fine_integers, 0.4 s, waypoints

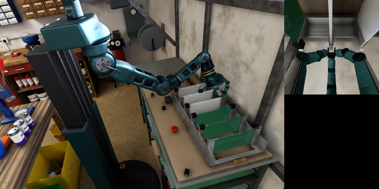R 679 150 165, 58 13 -80, 20 93 30, 16, tips 0 -19 151, 16 9 152, -10 6 150. Base. Camera 307 -666 766, -10 82 -57, 99 3 -14
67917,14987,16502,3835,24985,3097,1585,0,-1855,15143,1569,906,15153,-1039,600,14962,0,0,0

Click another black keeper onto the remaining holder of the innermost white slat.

67870,14852,15094,3371,24995,3210,65,0,-1249,14868,1041,290,14809,-851,307,14823,5,-1,1
